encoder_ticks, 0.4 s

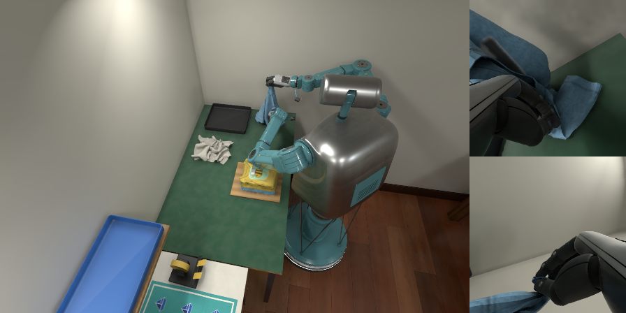R joints 104 40 -96 115 6 -41 57, 614 -37 293, 79 14 -60, 33 73 60, 0, tips 18 43 123, 23 56 126, 5 53 124. L joints 52 7 -58 93 12 -78 43, 545 -31 29, 7 -2 -100, -95 31 -7, 0, tips 14 -57 116, 22 -50 122, 4 -52 122. Torso joints 246. Base. Camera -353 736 1195, 55 -29 -78, -52 -85 -5
3233,2498,953,3354,2118,1578,2697,0,18,43,123,23,56,126,5,53,124,2643,2126,1390,3103,2185,1158,2538,0,14,-57,116,22,-50,122,4,-52,122,246,0,0,2048

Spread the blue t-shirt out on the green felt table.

3233,2498,953,3353,2118,1578,2696,0,20,72,107,19,33,114,5,44,119,2640,2095,1393,3086,2143,1112,2593,28,15,-25,125,22,-69,125,4,-67,125,246,0,0,2048
